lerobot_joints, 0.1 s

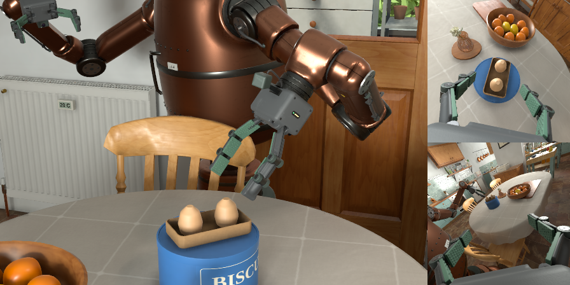R joints 42 41 -5 105 -72 80 -32, 506 -66 1120, 1 94 -35, 99 -6 -14, 138. L joints -18 55 62 89 -102 89 -35, 372 735 965, 63 0 -77, -1 -100 -1, 115. Torso joints 343. Camera 840 1631 1384, -41 -85 -33, -90 44 -1
{"right_j1.pos": 42.0, "right_j2.pos": 40.6, "right_j3.pos": -5.4, "right_j4.pos": 104.7, "right_j5.pos": -72.4, "right_j6.pos": 80.4, "right_j7.pos": -32.3, "right_grip.pos": 100, "left_j1.pos": -17.6, "left_j2.pos": 54.8, "left_j3.pos": 62.4, "left_j4.pos": 89.4, "left_j5.pos": -102.3, "left_j6.pos": 88.8, "left_j7.pos": -35.3, "left_grip.pos": 83, "t1.pos": 342.6}

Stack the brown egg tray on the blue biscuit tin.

{"right_j1.pos": 42.1, "right_j2.pos": 40.7, "right_j3.pos": -5.4, "right_j4.pos": 104.8, "right_j5.pos": -72.4, "right_j6.pos": 80.4, "right_j7.pos": -32.1, "right_grip.pos": 100, "left_j1.pos": -20.8, "left_j2.pos": 57.6, "left_j3.pos": 68.8, "left_j4.pos": 90.1, "left_j5.pos": -98.8, "left_j6.pos": 93.8, "left_j7.pos": -34.1, "left_grip.pos": 83, "t1.pos": 342.0}
